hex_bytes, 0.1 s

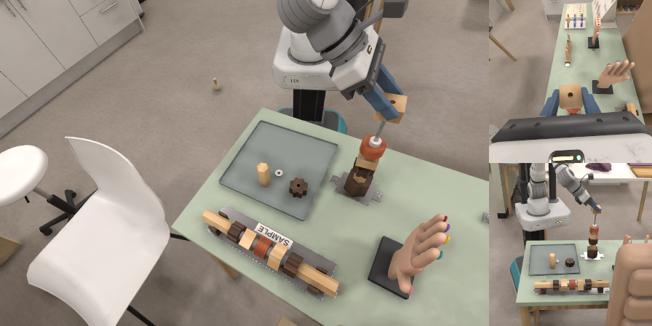R 209 347 342, 64 71 -29, -42 0 -91, 41. Camera 656, -12 82 57, 99 14 0

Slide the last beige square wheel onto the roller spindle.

7F181782C83C7B483CB68
